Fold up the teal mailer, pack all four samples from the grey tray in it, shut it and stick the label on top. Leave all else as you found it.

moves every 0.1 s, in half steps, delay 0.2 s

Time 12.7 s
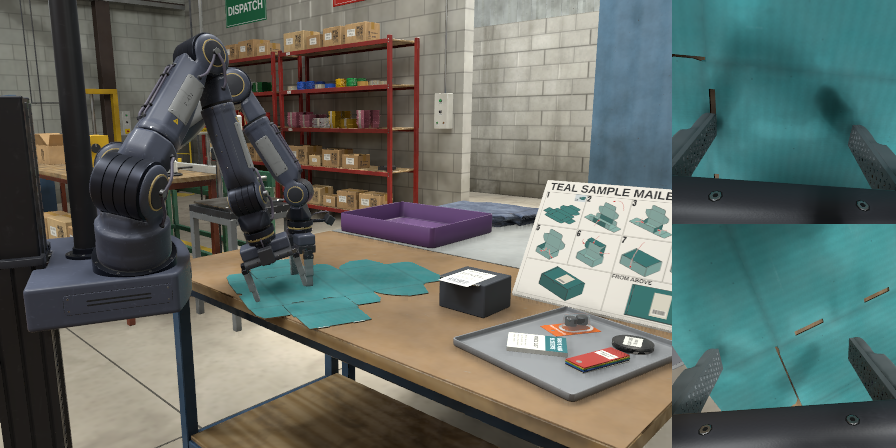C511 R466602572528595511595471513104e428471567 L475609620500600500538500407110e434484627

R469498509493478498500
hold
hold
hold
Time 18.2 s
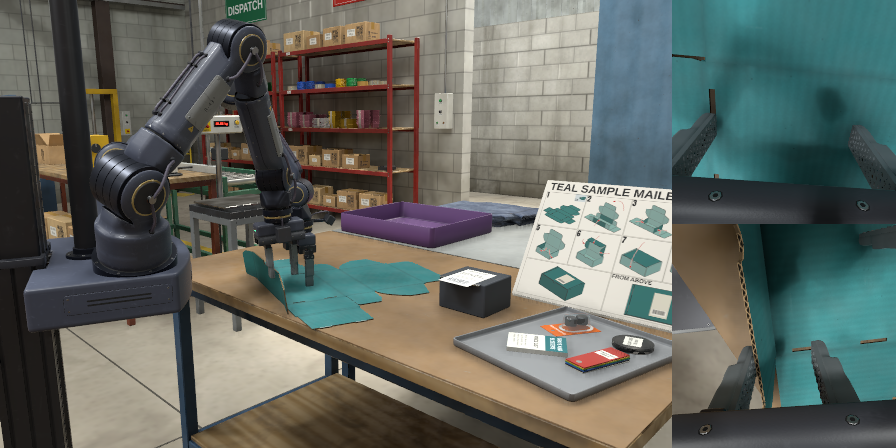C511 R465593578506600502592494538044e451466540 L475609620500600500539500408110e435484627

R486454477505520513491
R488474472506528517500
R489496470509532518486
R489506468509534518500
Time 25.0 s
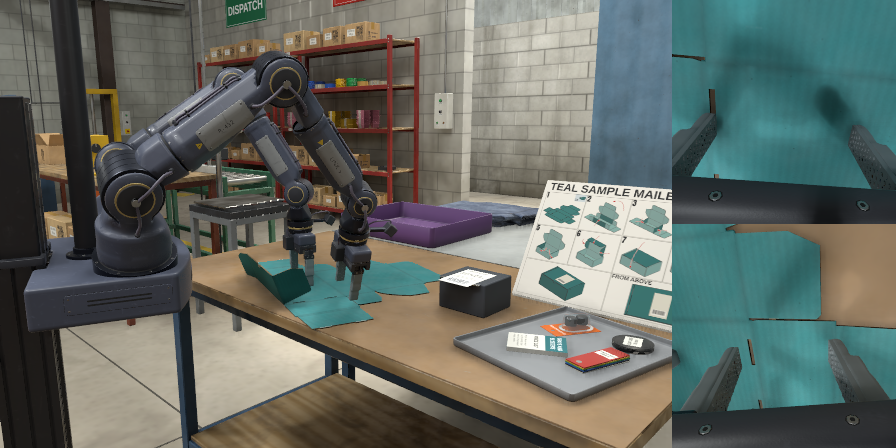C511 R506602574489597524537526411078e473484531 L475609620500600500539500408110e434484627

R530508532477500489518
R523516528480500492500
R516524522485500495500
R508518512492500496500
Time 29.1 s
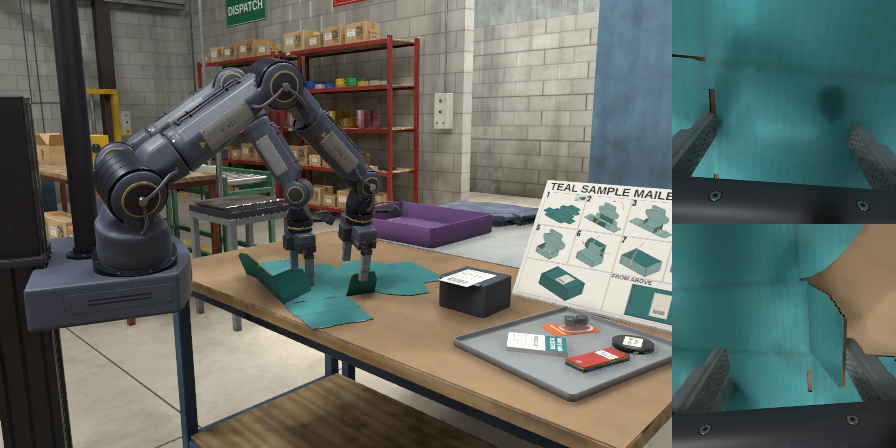C511 R509595592490597524537526411087e470485541 L475609620500600500539500408110e435484627

R488516526
R487522528500500500489
R487530528
R488534526
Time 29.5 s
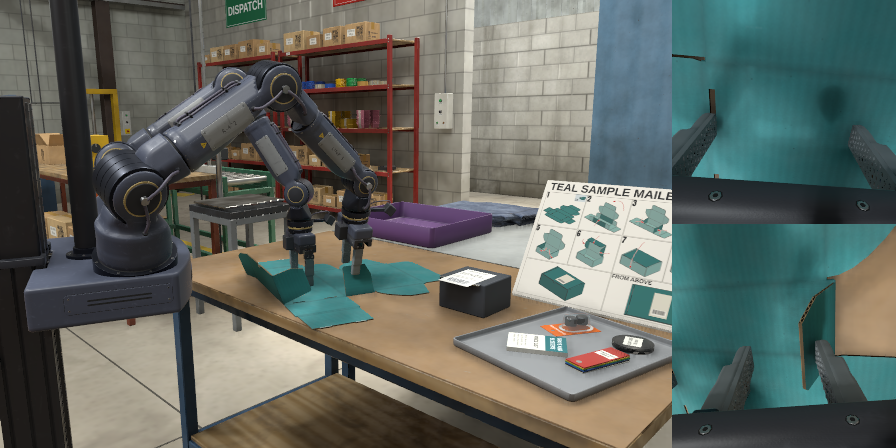C511 R507596599490597523537525411045e469488547 L475609620500600500539500408110e434484627

R490538520
R493538515
R496526508
hold
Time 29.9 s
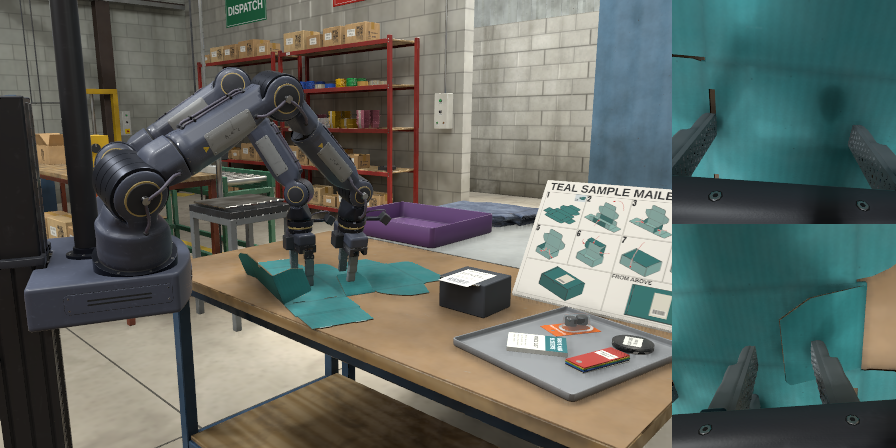C511 R504604604490597523537525411043e470493551 L475609620500600500539500408110e434484627

hold
hold
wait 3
R503470490 L493472511
R508440480497500499504 L488428521
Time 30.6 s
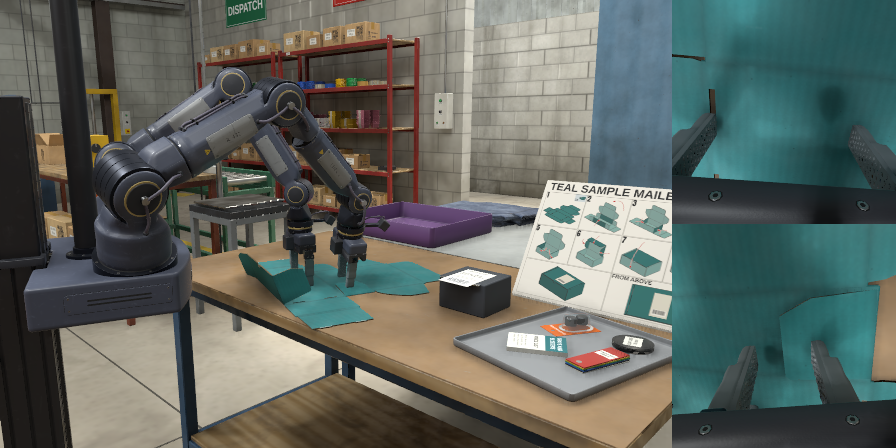C511 R504606604490597523537525411043e470494552 L475609620500600500539500408110e435484627

R508416469490500495500 L488394526
R501418468485498493522 L481396524500502500486
R475438477483500493500 L464414519493500498500
R442462491483500493531 L445436513485500495465
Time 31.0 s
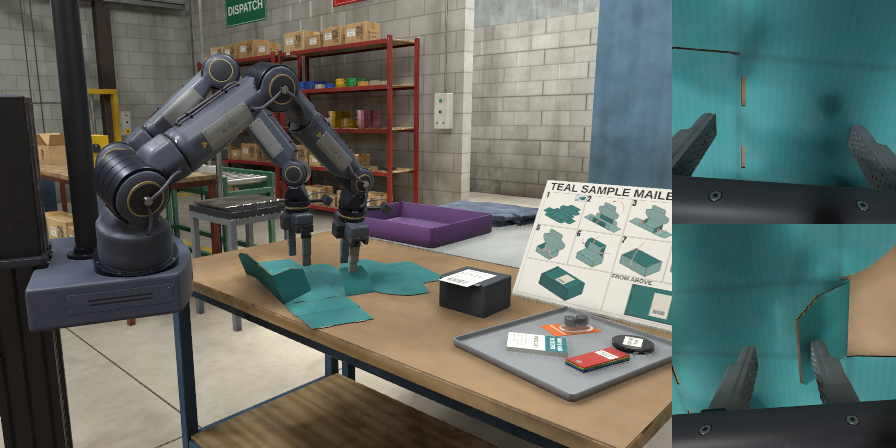C511 R506591599493598517538519409054e464483549 L473591625500600500538500407110e423472630

R413482501483500493500 L426464507480500492500
R405494506485500495525 L417488500475500490460
R403504507488500496500 L416500496473500490469
R409514507490500497510 L418500495473500490463
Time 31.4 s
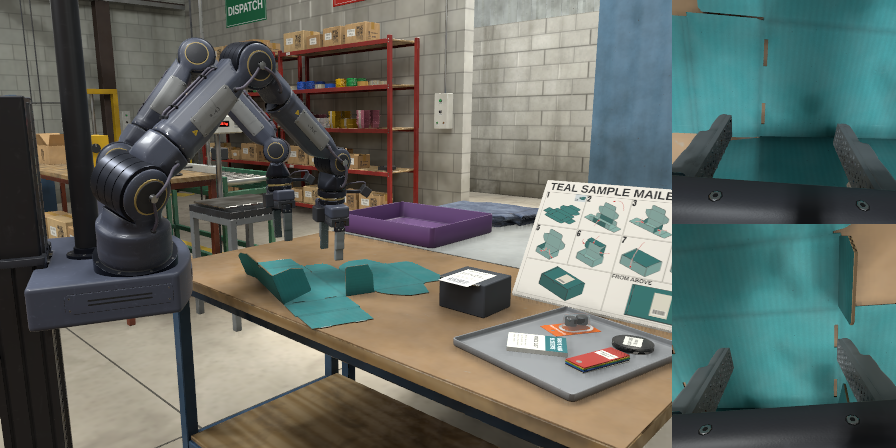C511 R493586598498600507538507408092e455476552 L461583627505599489537488408077e410465637

R436536504492500496500 L418500495475500490500
R460560501 L413500495473500490471
R483574500498500501500 L416502498473500490500
R495574498 L423510500471500489488
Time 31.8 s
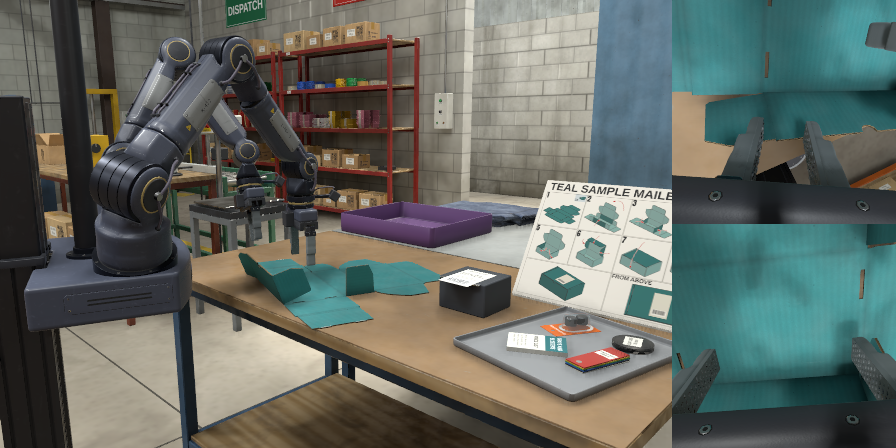C511 R477592599501600500538500408109e444472559 L443583626513595470536468412026e393463649

R499562498 L441536508468500488500
R499548498 L462564518466500489495
R499538498 L482586526466500487500
R499530498 L496588525470500487500
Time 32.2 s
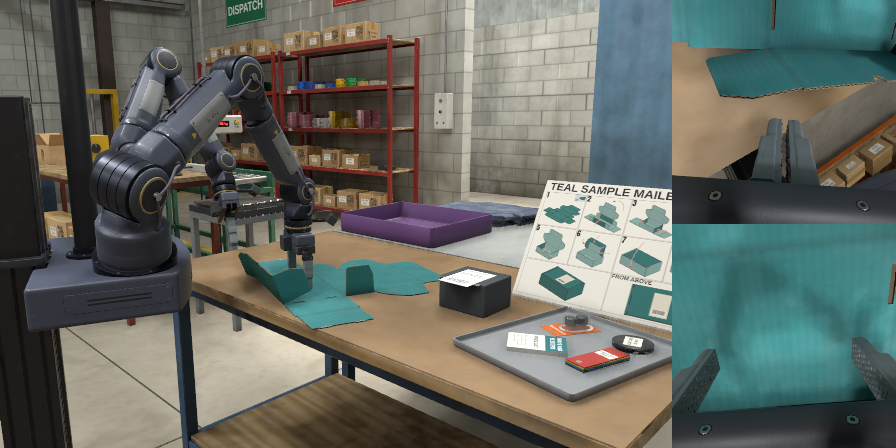C511 R476606600500600500538500408109e447481566 L429588627521584450532446422000e379468661

R499516496 L514572514480500492500
L529548503490500497500
L525526498
hold
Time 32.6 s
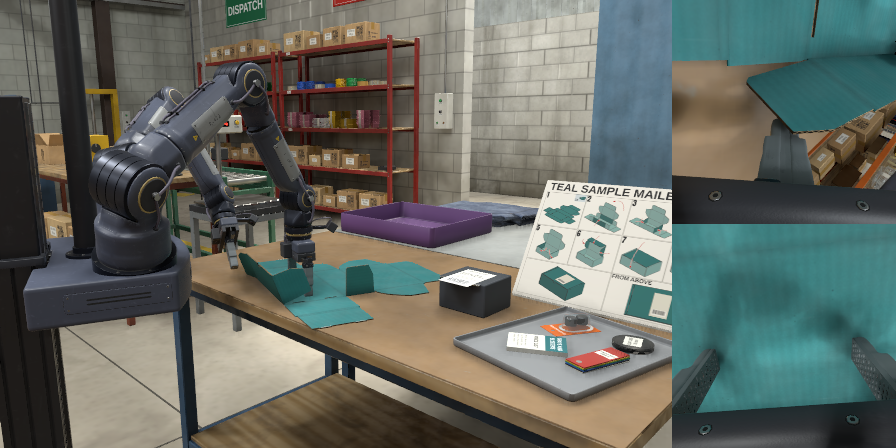C511 R476609600500600500538500408109e449484568 L430604631527571435527430434000e376493681

hold
hold
L516496516499498498500
L532496531
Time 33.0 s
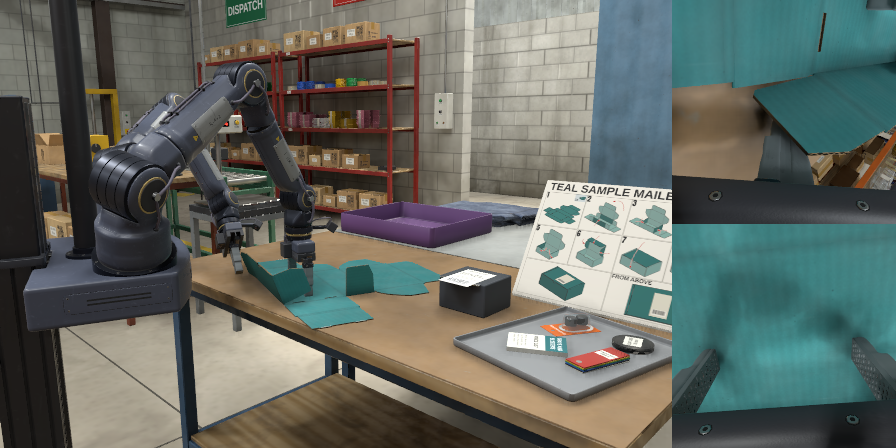C511 R476609600500600500538500408109e449484568 L432607631527571435527430434000e379498683

L543494531500500500500
L548490521
L550486510501502502500
L551484499
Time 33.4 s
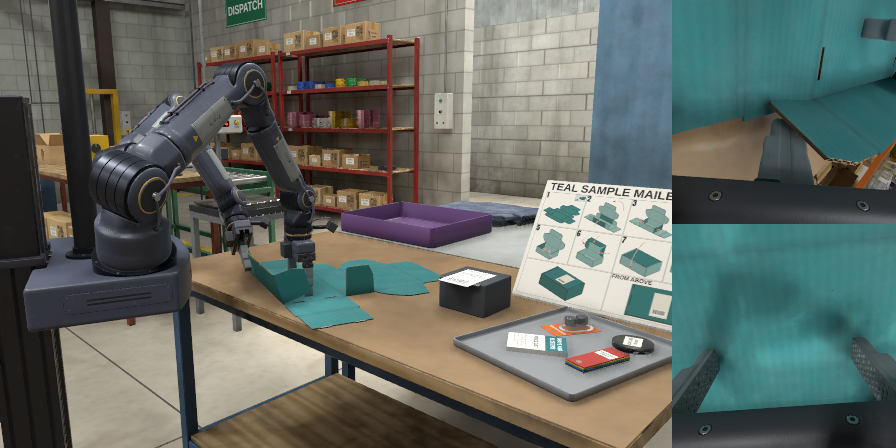C511 R476609600500600500538500408109e449484568 L439606637527571435527429435000e381498683

L550484485500502500500
L548486474498502501500
L540488464
L536492458
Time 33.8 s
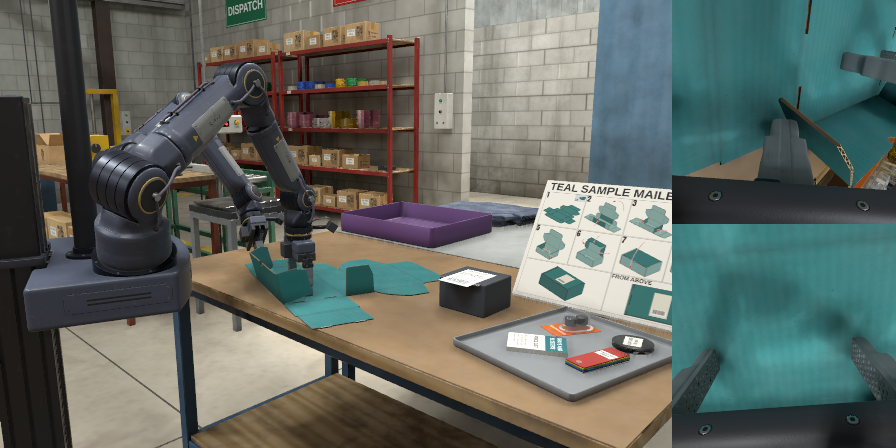C511 R476609600500600500538500408109e449484568 L449603636525571434527429435000e388498681

L525496451500500500500
L515500446501502502500
L506504445499502503500
L495506444
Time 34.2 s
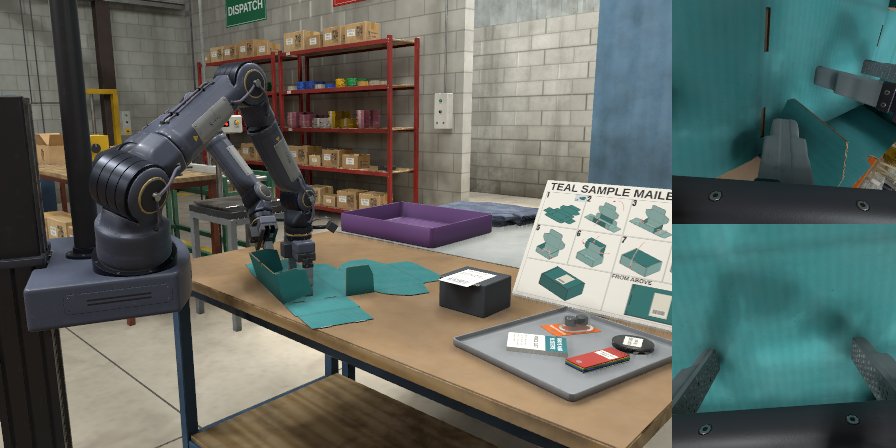C511 R476609600500600500538500408109e449484568 L456602626524571434527429434000e397498678

L482510449498502501500
L475512454
L481508471
hold
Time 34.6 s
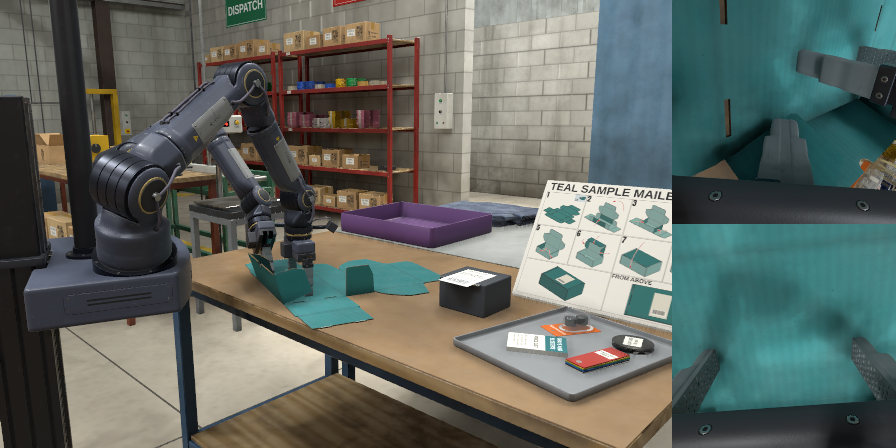C511 R476609600500600500538500408109e449484568 L454604616522570432527429435000e400499677

hold
hold
hold
L501498504
L514492527
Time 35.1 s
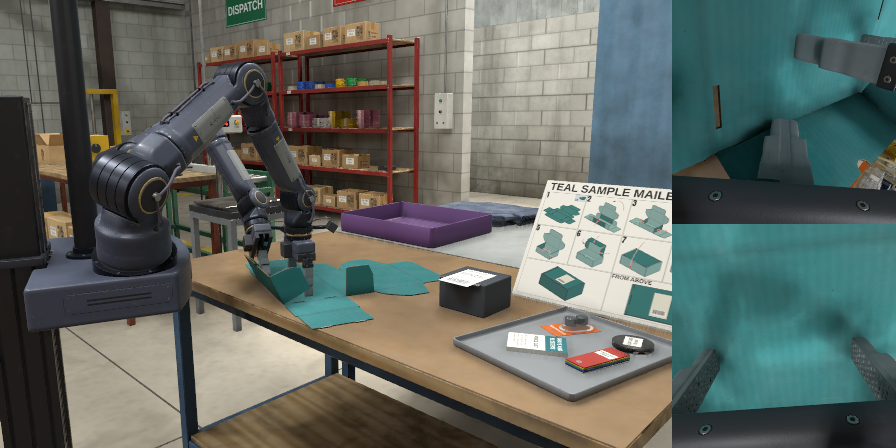C511 R476609600500600500538500408109e449484568 L453605614522570432527429435000e400500678

L525484553502498499500
L515484567
L500490572501498497500
L489494572506496498500
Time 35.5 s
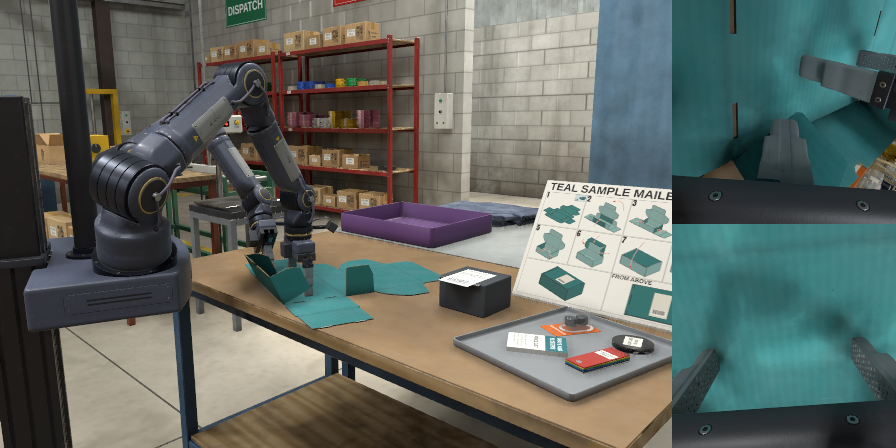C511 R476609600500600500538500408109e449484568 L456602623523571433527429435000e398498678

L487496566511496500500
L509490567521498505500
L533486569531498508516
L550488552534498511500
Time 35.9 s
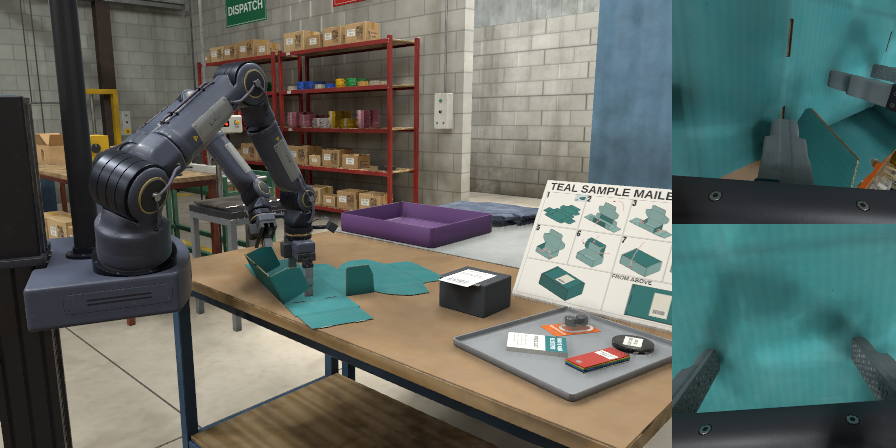C511 R476609600500600500538500408109e449484568 L455601639524576440529435430000e394494677

L553494536534498511537
L553500519532500512500
L547504507527500510540
L544508499524500508540
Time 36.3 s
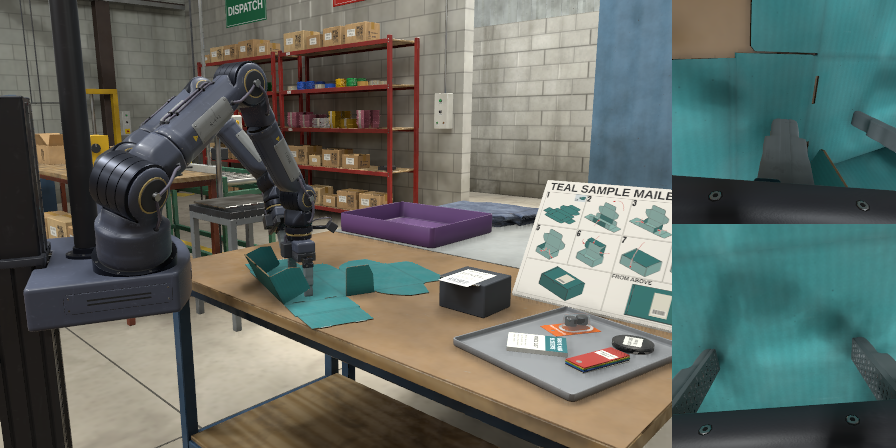C511 R476609600500600500538500408109e449484568 L466600648517590459534456417012e406487667

L544508499525500510540
L545506497525500510538
L544506499524500508540
L542506500524500508530
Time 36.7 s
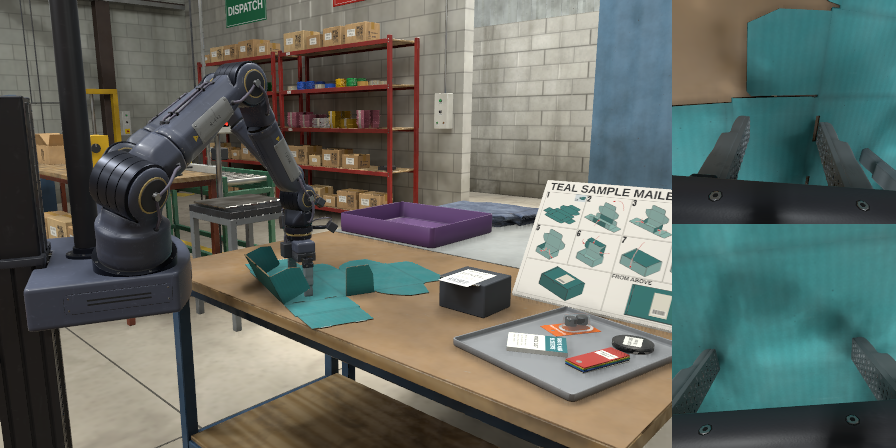C511 R476609600500600500538500408109e449484568 L474601648511596473537471412062e416486659

L542508500525500510526
L537516497522500507500
L528522494515500505500
L515516495508500504500
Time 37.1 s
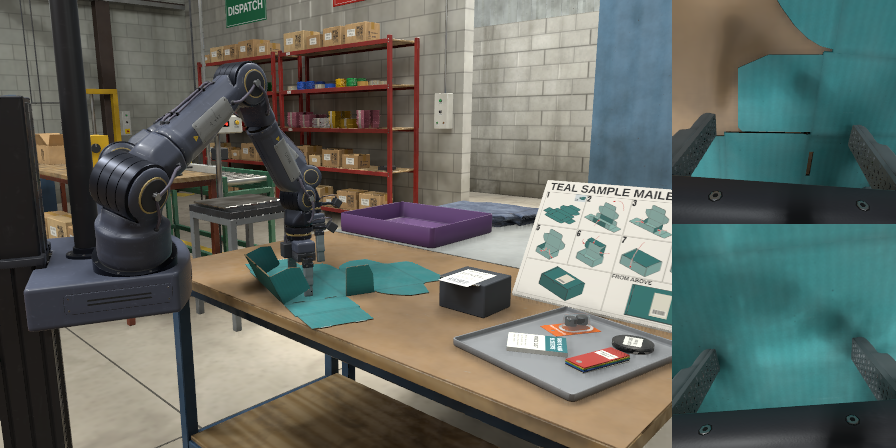C511 R476609600500600500538500408109e449484568 L484604649504600492538491408110e430488644

hold
L499500498502500499500
hold
hold
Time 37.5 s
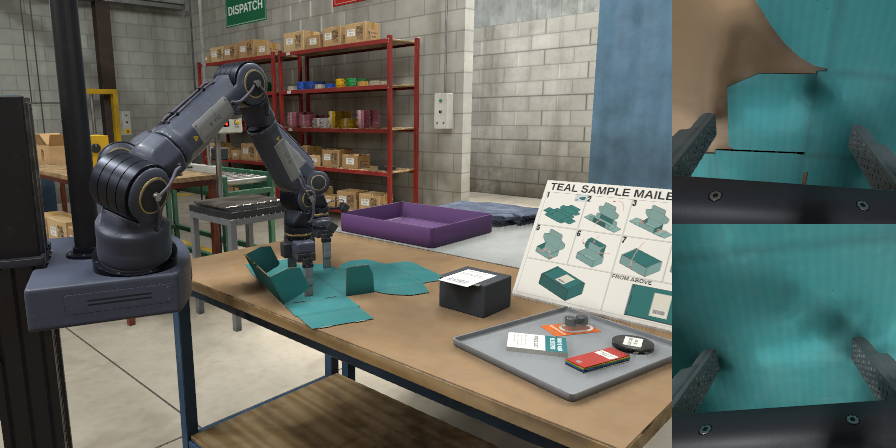C511 R476609600500600500538500408109e449484568 L486606648502600495538495408110e433490641

hold
hold
L500500500
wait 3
L499512496
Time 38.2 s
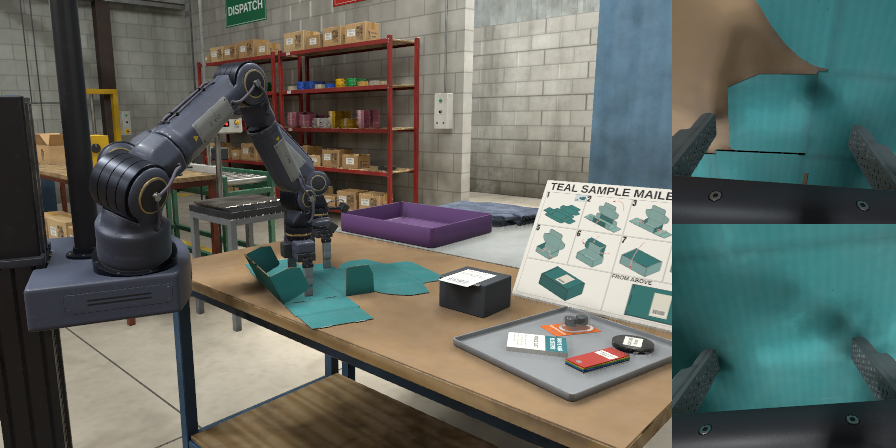C511 R476609600500600500538500408109e449484568 L486606648502600496538495408110e433490641

L497520492498500501500
L498516494
L501506496
L503502490
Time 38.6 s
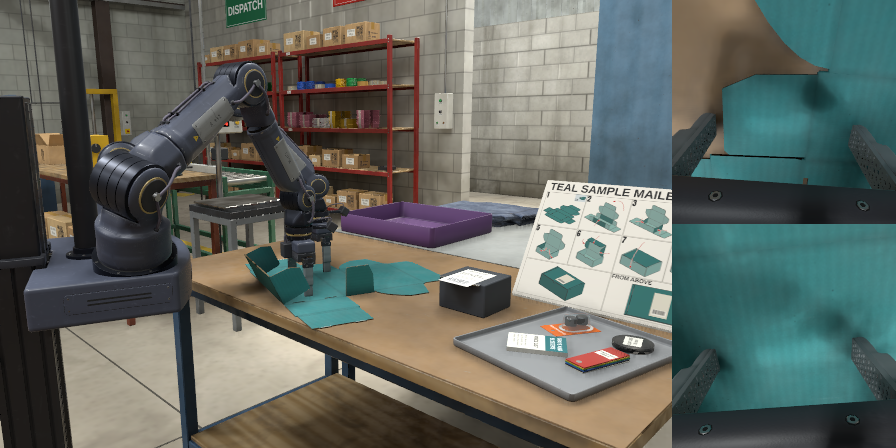C511 R476609600500600500538500408109e449484568 L486609647502600495538494408110e434492641

L504502486
L504502486
L503500490
L501496491
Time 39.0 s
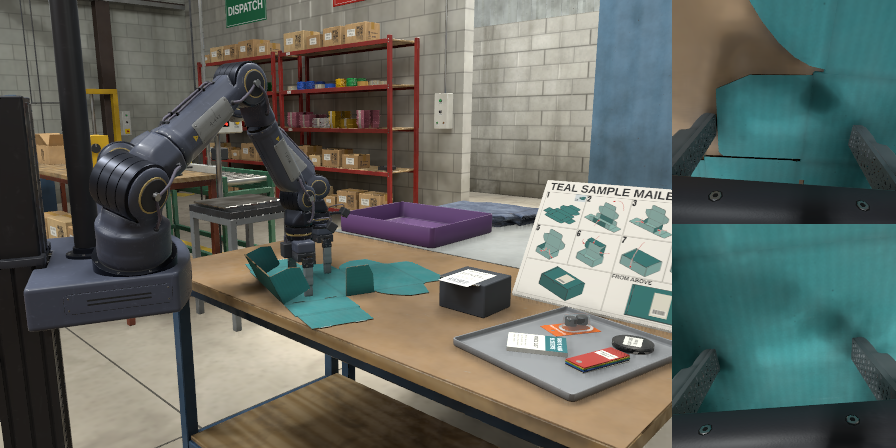C511 R476609600500600500538500408109e449484568 L487609646502600496539495408110e434492640

L501490491
L503486490
L502482489
L504480488
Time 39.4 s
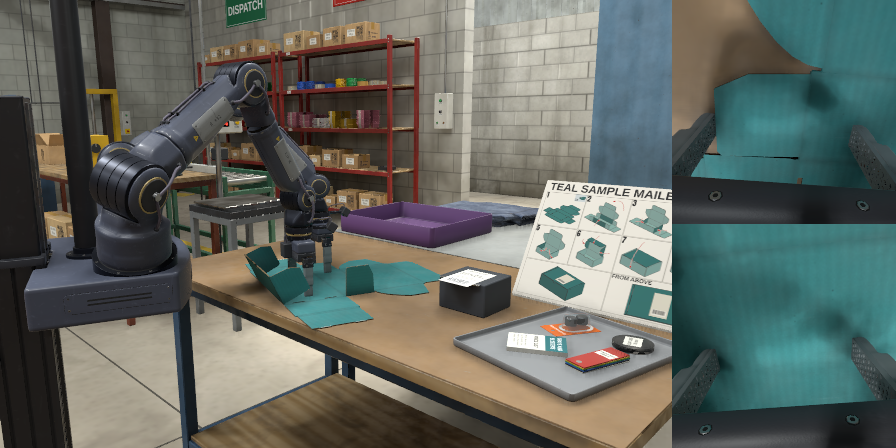C511 R476609600500600500538500408109e449484568 L487608646502600496538495408110e434492640

L504480486
L505480485
L505482485
L500492494497500497500
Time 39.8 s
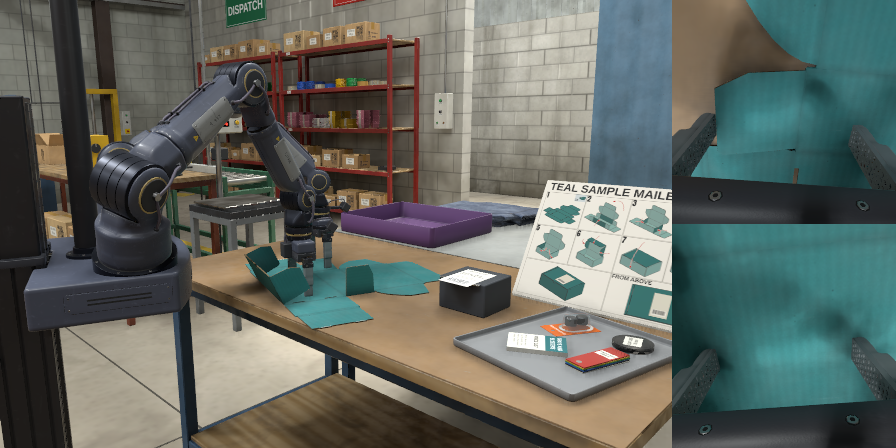C511 R476609600500600500538500408109e449484568 L487605646502600496539496408110e433489639

L496504506494500496500
L493518511490500495500
L495526510485500495500
L499520503485500495500
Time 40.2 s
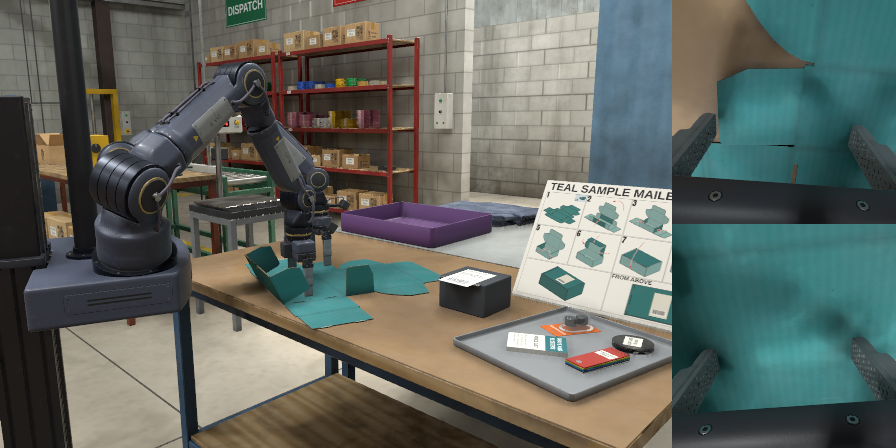C511 R476609600500600500538500408109e449484568 L487605646504600493538492408110e432489642

L501508497487500494500
L501496491487500494500
L502492489485500495500
L503478484483500495500
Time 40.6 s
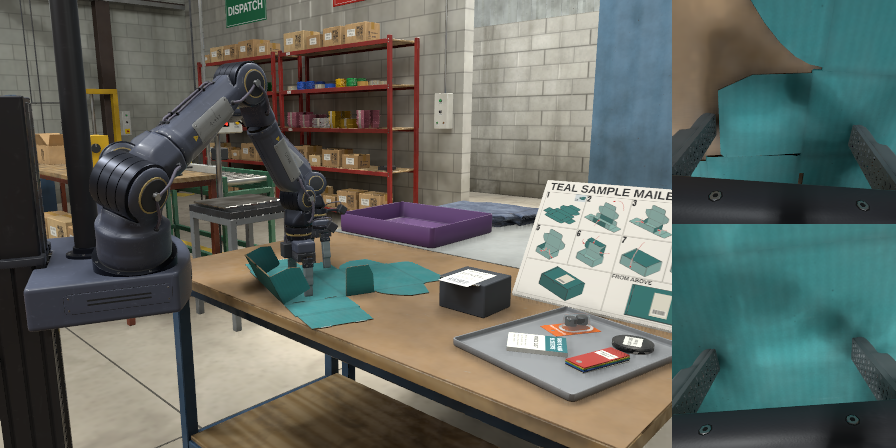C511 R476609600500600500538500408109e449484568 L487607647507599484538483409110e430492647

L505464483485500495500
L507456476490500495500
L510460469495500498495
L513464459498500501500
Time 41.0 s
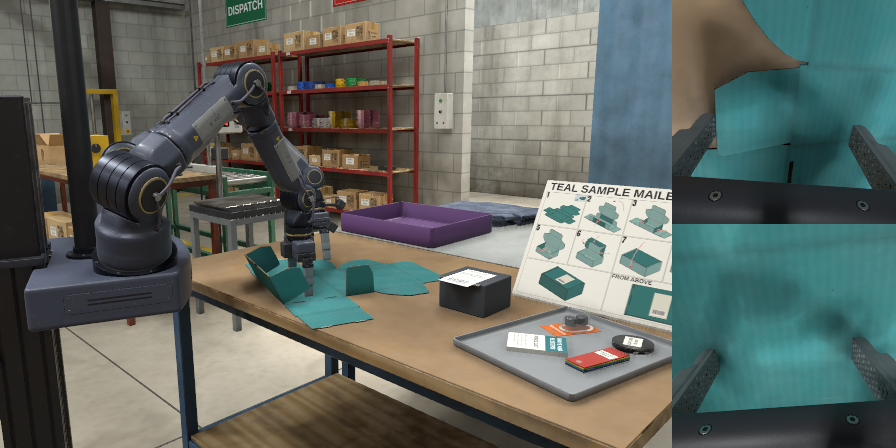C511 R476609600500600500538500408109e449484568 L487602646511596476537473411110e426491652

L516470454500500500477
R497516499 L514480457500500500500
L513488464500500500461
L511498471
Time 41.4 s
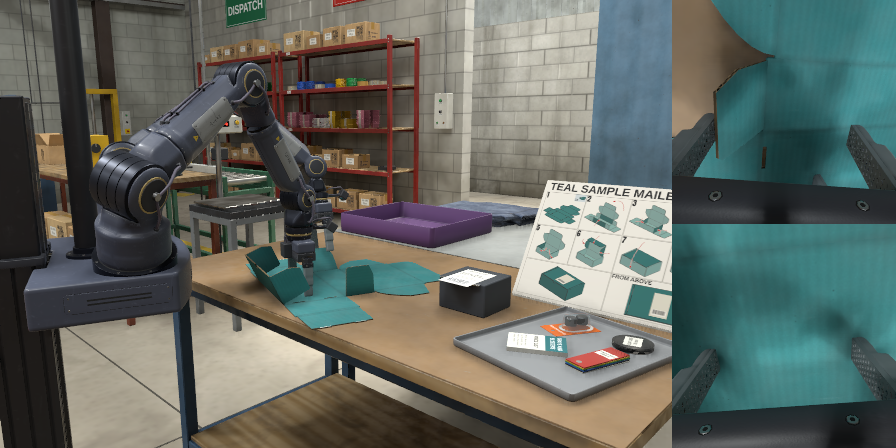C511 R476609600500600500538500407109e449484568 L490595638510597476537474411092e426486647

L510506473498500501473
L509516471
L511522471499500498490
L511530471
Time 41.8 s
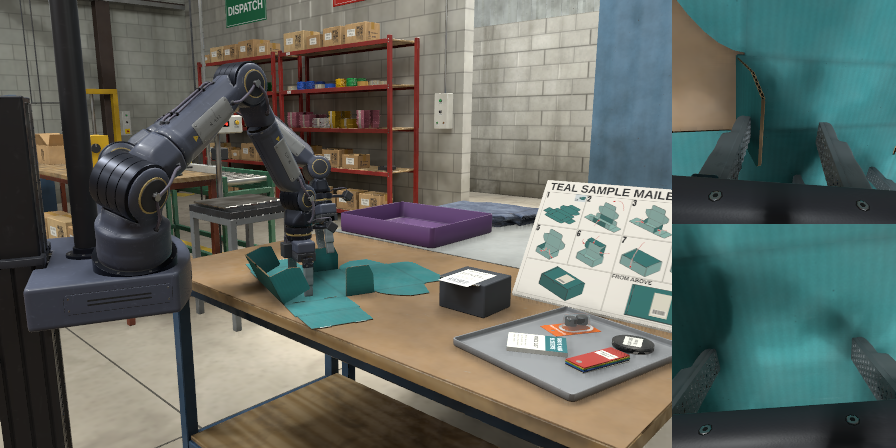C511 R476609600500600500538500407109e449484568 L492595633510597476537474411051e428486645

L510534473
L507538478
L505538483
L501526491
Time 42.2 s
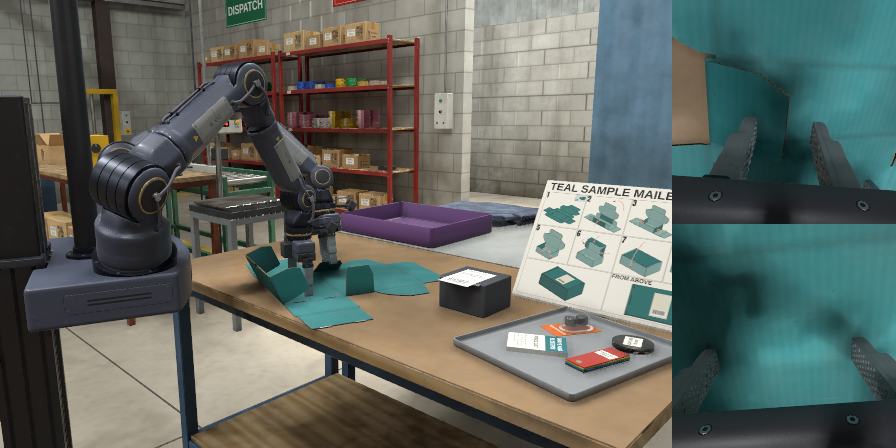C511 R476609600500600500538500407109e449484568 L495603627510596476537474411044e433491642

hold
L499502498
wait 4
L495478510506500504500
L490456525513500508497
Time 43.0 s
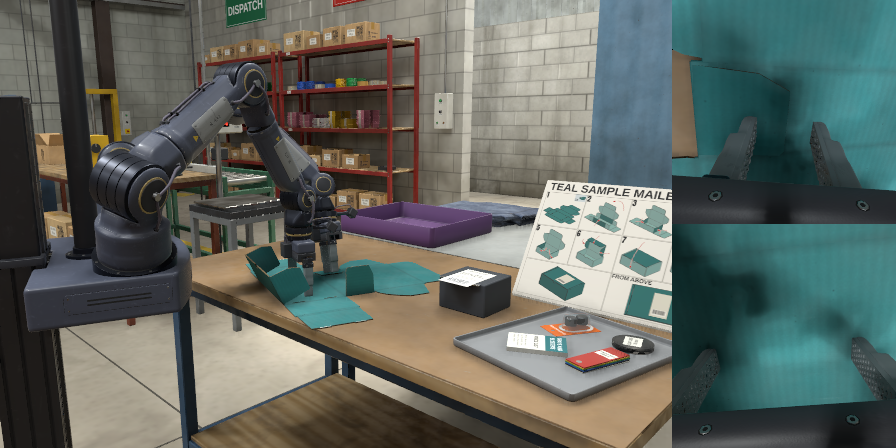C511 R476609600500600500538500407109e449484568 L495606626510597476537474411044e434493641

L488454538519500510500
L486472545519502517500
L496492544511502526495
L507506538501502532495
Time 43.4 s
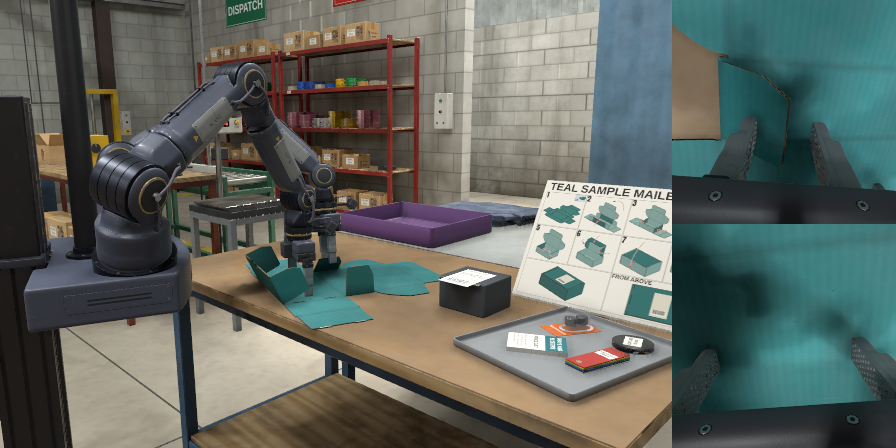C511 R476609600500600500538500407109e449484568 L493600631506599484538483409044e433488638

L512514534496502536495
L511514532495502534495
L509512531496502531495
L510510528497502529495
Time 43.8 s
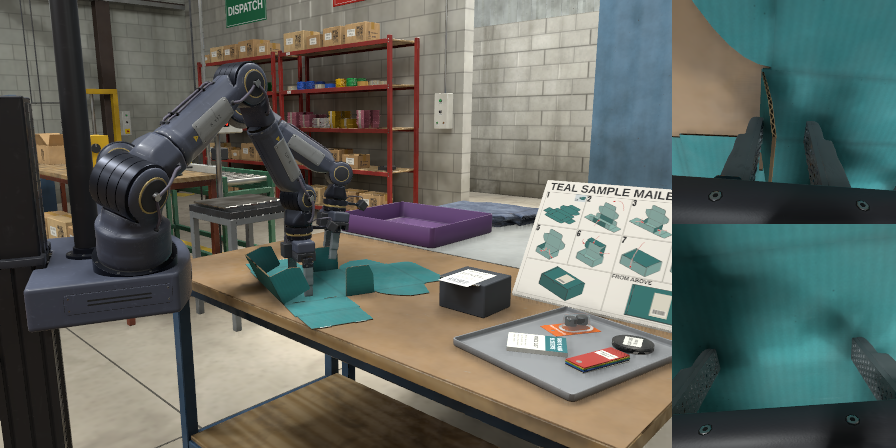C511 R476609600500600500538500407109e449484568 L494600640484598487539494408034e439499637

L505508520497502522495
L501504508498500511496
hold
hold
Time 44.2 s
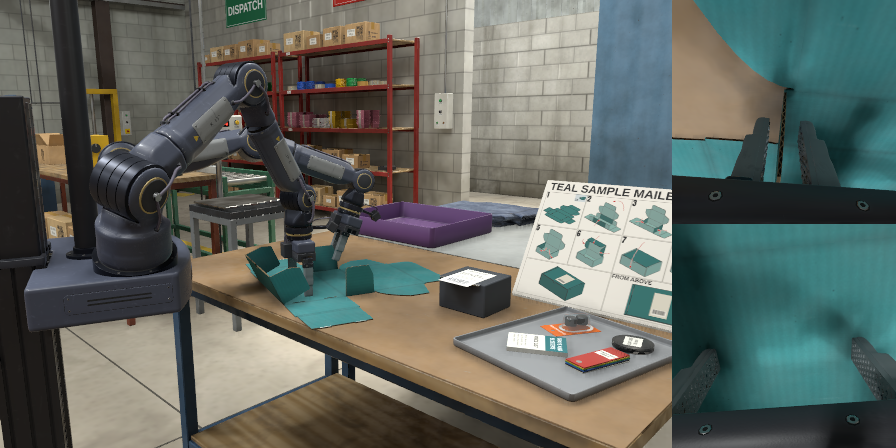C511 R476609600500600500538500407109e449484568 L496602646463591484538499408022e446523635

L497500499500500500495
hold
L499498498500500500495
L499498498
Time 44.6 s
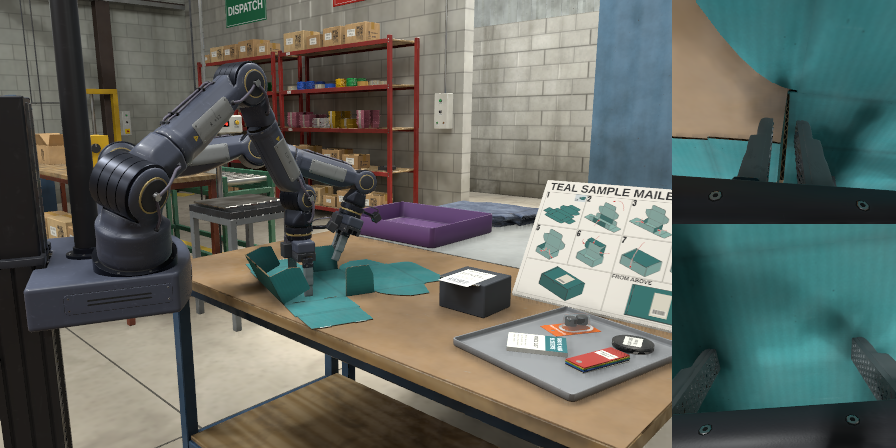C511 R476609600500600500538500407109e449484568 L496602646463591484539499408017e446523635

L499498498502500499496
hold
L499500498500500500497
L498500501
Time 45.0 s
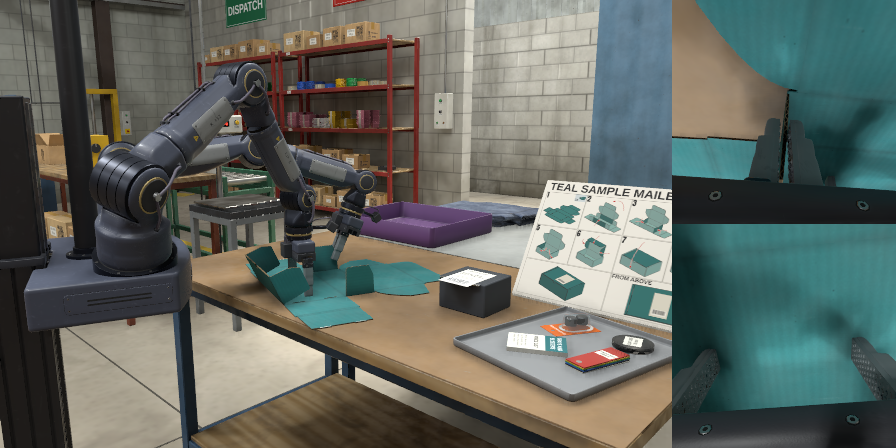C511 R476609600500600500538500407109e449484568 L496602646463591484539500408006e446523635

L494494500
L484480497
L474466492
L468462488501500502504
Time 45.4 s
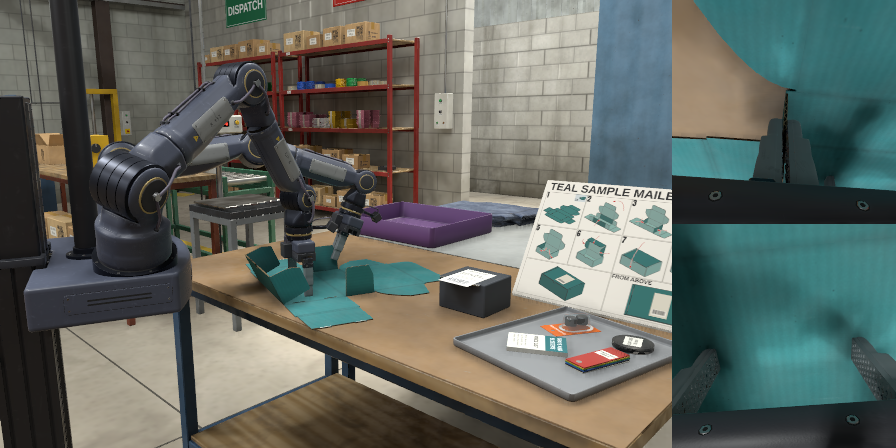C511 R476609600500600500538500408109e449484568 L496602645463592484539499408003e446519636

L466466487
L462468484
L460472482500500500500
L462478482504500492500
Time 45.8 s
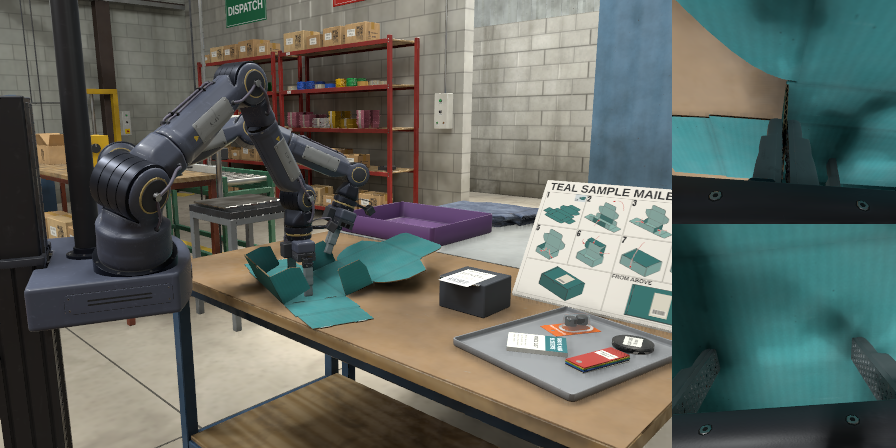C511 R476609600500600500539500408109e449484568 L490596643464592484539500408003e442505637

L464484483507502483500
L467488484508502476500e456424503
L469492485512500473500e451426500
L472496487513500470500
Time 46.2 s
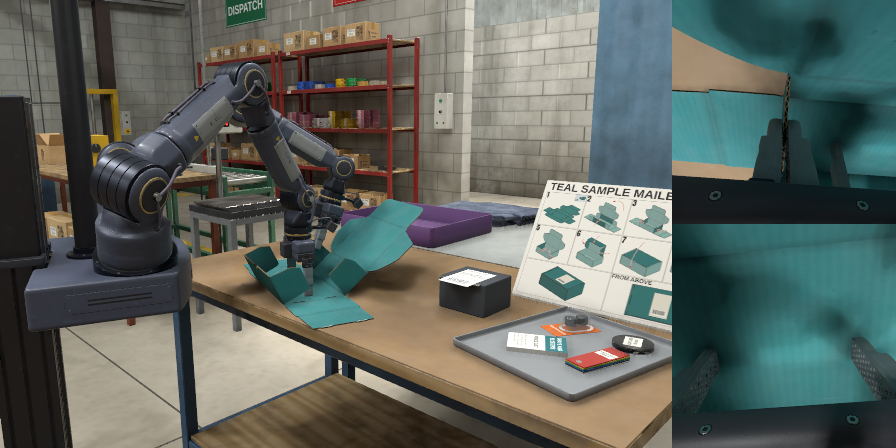C511 R475609600500600500539500408109e449484568 L483593640473596488539500408003e434489637

L474498488514500467500
L474500488514500467500
L476502487514500467500
L476504487512502468500
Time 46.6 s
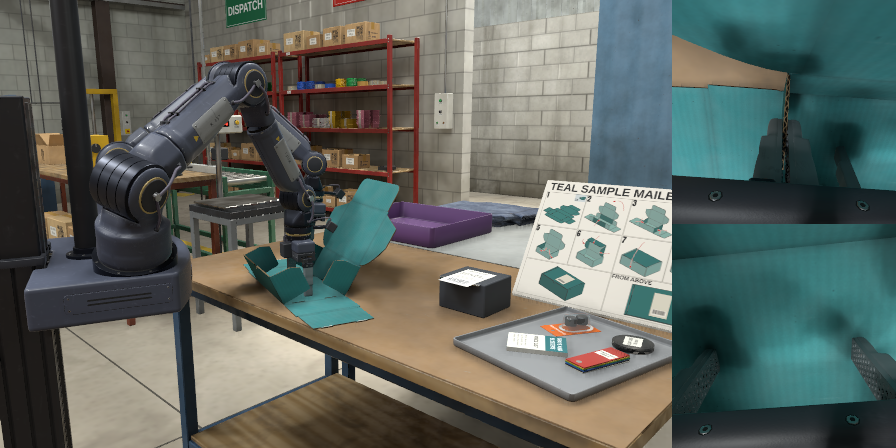C511 R475609600500600500539500408109e449484568 L478592639494600497539500408003e427478635

L477506489512502468500
L476510487514500467500
L476512487514500467500
L478514486513500470500
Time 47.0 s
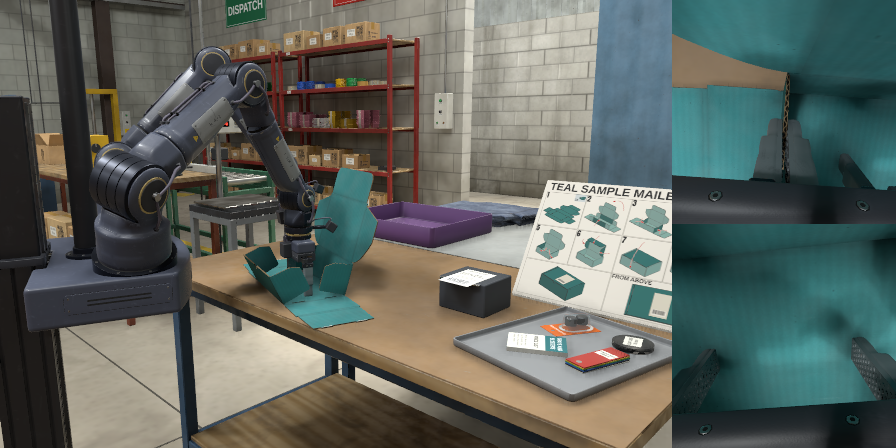C511 R475609600500600500539500408109e449484568 L474593637519598507538499408003e421470628

L481510490510502475500
L490504495506502487500
hold
L497500497
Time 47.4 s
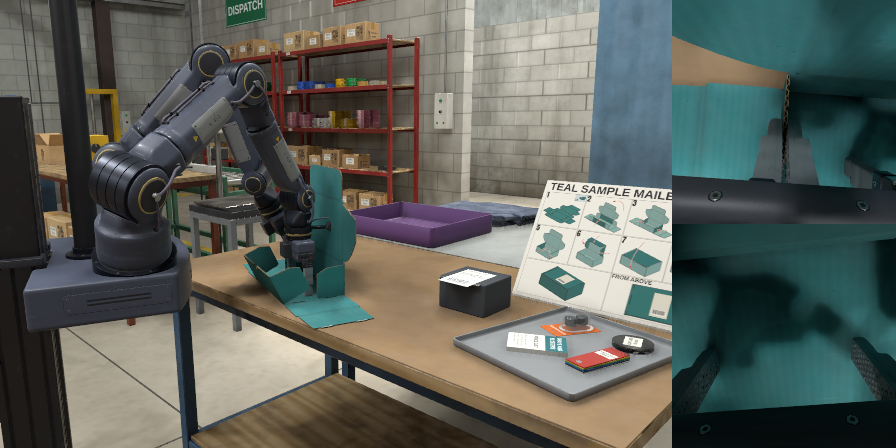C511 R475609600500600500539500408109e449484568 L470596635541590517539499408003e425469610

hold
R501498496500502500479 L497500497500500500490
R501462496
R500422494501502496460
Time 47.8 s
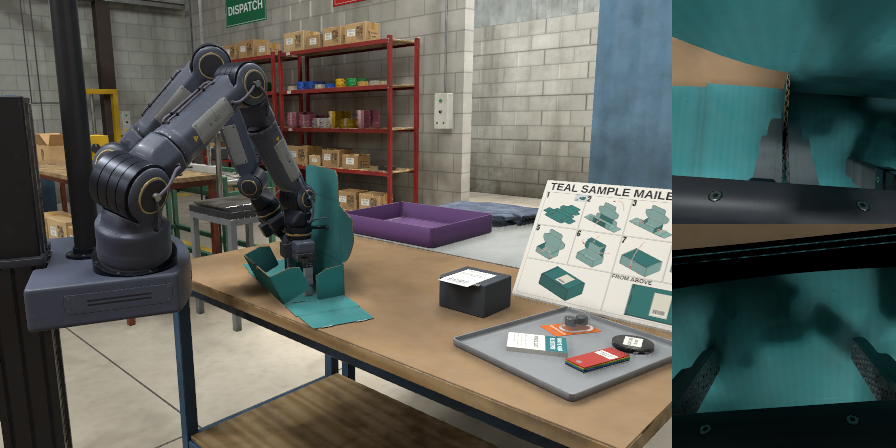C511 R475609600500600500539500408109e449484568 L470596635543589517538500408003e426470607

R497400486505500490460
R499402466507500485460
R505412443511500477460
R513434423511500471463
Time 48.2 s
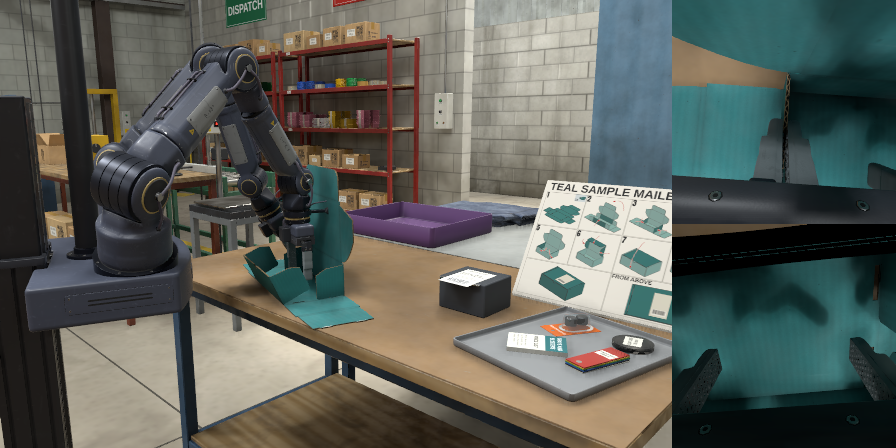C511 R476596598503600501539500408098e443475562 L470596635542589517538499408002e425470608

R522464405510498469500
R522508414510498473475
R517550441510500475500
R508578474508500480492 L500500500500500500500
